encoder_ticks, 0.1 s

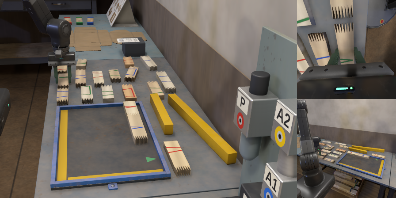R joints -49 43 107 0 31 138, 371 255 19, 0 0 -100, -100 -1 0, 42. Torso joints 500. Base. Camera 444 -1309 619, 17 90 -41, 98 -18 2
1495,2539,3260,2048,2396,3622,42,500,0,0,2048

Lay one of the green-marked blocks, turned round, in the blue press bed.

1497,2540,3260,2048,2395,3620,32,501,0,0,2048
